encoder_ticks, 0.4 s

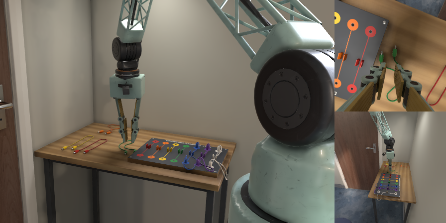R joints 42 49 100 -5 29 39, 622 -554 864, -1 -5 -100, 97 23 -2, 20. Torso joints 162. Base. Camera 85 531 1284, 32 -91 -25, -94 -34 3
2527,2605,3187,1989,2381,2490,20,162,0,0,2048

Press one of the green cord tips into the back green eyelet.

2526,2611,3188,1995,2363,2486,20,162,0,0,2048
